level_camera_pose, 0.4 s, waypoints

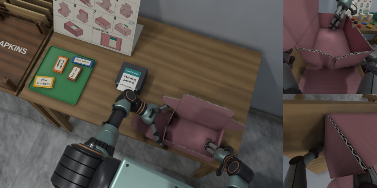R 321 1255 248, -13 81 58, -93 -30 21, 35, tips 0 -26 144, 12 26 147, -12 26 147. L 130 1237 330, 82 47 -34, -38 0 -92, 126, tips 0 95 132, 12 -94 134, -12 -94 134. Base. Camera 1279, 0 93 36, 100 0 0
R580814312487581558407470521035t500500500i500500500m500500500 L532809333582547466462500408126t500500500i500500500m500500500 B500500500

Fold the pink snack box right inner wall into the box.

R581808312471590534412461529000t500526490i500479493m500478493 L517797338581547466461500408126t500498502m500501501
